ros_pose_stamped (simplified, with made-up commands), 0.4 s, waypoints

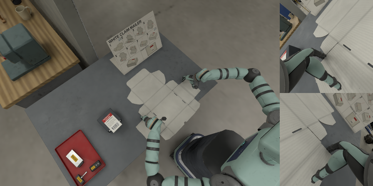R 586 -181 825, -25 -2 -97, 97 5 -25, 81, tips 13 -10 103, 18 89 104, 3 90 106. L 566 247 825, -25 -1 -97, -97 -6 25, 81, tips 13 10 103, 18 -89 104, 4 -91 106. Base. Camera 462 416 1887, 27 -24 -93, -65 -76 0
right_pose: {position: {x: 0.5863, y: -0.1805, z: 0.8249}, orientation: {x: -0.682, y: -0.721, z: 0.091, w: 0.084}}
right_gripper: {position: 0.0806}
right_thumb: {thumb_x: 0.0127, thumb_y: -0.0104, thumb_z: 0.1033}
right_index: {index_x: 0.0178, index_y: 0.0891, index_z: 0.1042}
right_middle: {middle_x: 0.0031, middle_y: 0.0897, middle_z: 0.1057}
left_pose: {position: {x: 0.5661, y: 0.2468, z: 0.8254}, orientation: {x: 0.721, y: -0.681, z: -0.089, w: 0.091}}
left_gripper: {position: 0.0806}
left_thumb: {thumb_x: 0.0127, thumb_y: 0.0103, thumb_z: 0.1033}
left_index: {index_x: 0.0178, index_y: -0.0891, index_z: 0.1043}
left_middle: {middle_x: 0.0041, middle_y: -0.0911, middle_z: 0.1058}
base: {forward: 0.0000, left: 0.0000, turn_left: 0.000}

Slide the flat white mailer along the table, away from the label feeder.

right_pose: {position: {x: 0.5275, y: -0.1812, z: 0.8246}, orientation: {x: -0.701, y: -0.700, z: 0.094, w: 0.095}}
right_thumb: {thumb_x: 0.0126, thumb_y: -0.0103, thumb_z: 0.1033}
right_index: {index_x: 0.0178, index_y: 0.0890, index_z: 0.1043}
right_middle: {middle_x: 0.0034, middle_y: 0.0883, middle_z: 0.1061}
left_pose: {position: {x: 0.5327, y: 0.2445, z: 0.8249}, orientation: {x: 0.702, y: -0.700, z: -0.092, w: 0.093}}
left_middle: {middle_x: 0.0041, middle_y: -0.0880, middle_z: 0.1058}
base: {forward: -0.0002, left: -0.0007, turn_left: 0.000}
